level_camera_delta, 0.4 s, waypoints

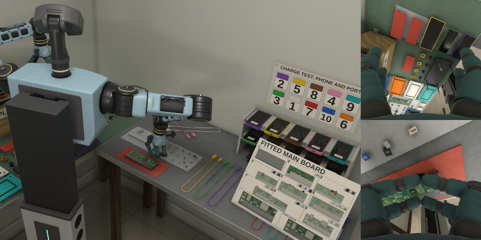R -42 1097 1395, -12 99 -7, 51 0 -86, 1, tips 19 -8 109, 19 9 109, -19 8 108, -19 -8 108. L -595 805 1637, 0 100 0, 97 0 -25, 112, tips 19 66 131, 19 -66 131, -19 -66 131, -19 66 131. Base. Camera 1982, 4 53 84, 100 -7 0

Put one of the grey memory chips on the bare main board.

R472501482500463501499t500500499i500499500m500500500r500500500 L500500500 B500500500
